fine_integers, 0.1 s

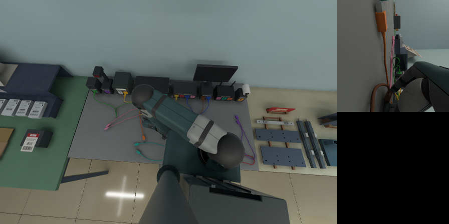R 263 377 14, 67 34 -66, -21 94 27, 6, tips 11 32 124, 16 61 125, 7 44 69. Base. Head 9 69. Camera -5 181 903, 36 5 -93, 15 -99 0
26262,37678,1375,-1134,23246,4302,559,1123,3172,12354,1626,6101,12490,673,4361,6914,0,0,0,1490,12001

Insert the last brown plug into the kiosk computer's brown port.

26247,37715,1395,-1106,23252,4311,0,1681,4793,11865,1826,4510,11932,673,4360,6621,-2,0,0,1493,12001
